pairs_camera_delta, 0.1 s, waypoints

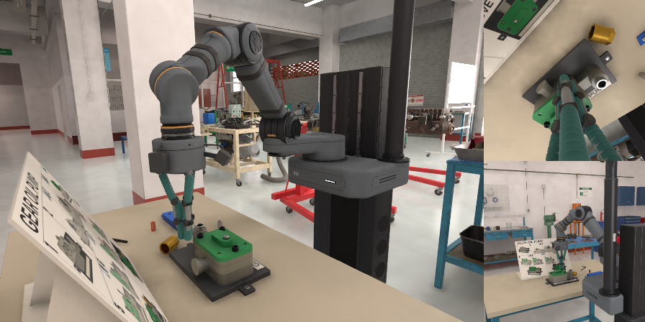R -116 150 599, 4 98 19, -58 -14 80, 2. Base. Camera 1139, -3 -98 -19

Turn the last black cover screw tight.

position x=+14 y=+4 z=-15 rotation rx=+0.1 ry=-0.1 rz=+0.3 grip=-2 | base forward=+0 left=+0 turn_left=+0.0
